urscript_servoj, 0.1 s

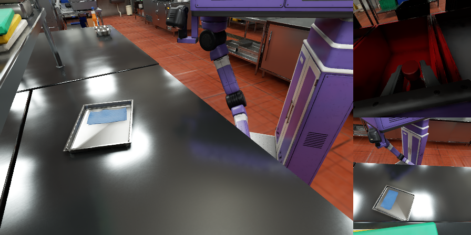R joints 25 -32 -118 62 -94 -47 -99, 176 633 271, 52 74 -42, 82 -57 1, 37. Torso joints 180. Camera 108 1204 1083, 29 -77 -57, -95 -32 -4
servoj([0.4423, -0.5554, -2.0638, 1.0787, -1.6431, -0.8243, -1.7322])
rq_move(169)
set_torso([0.180])

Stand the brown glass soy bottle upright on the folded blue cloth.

servoj([0.3974, -0.5199, -2.1150, 1.1557, -1.7560, -0.8718, -1.6504])
rq_move(254)
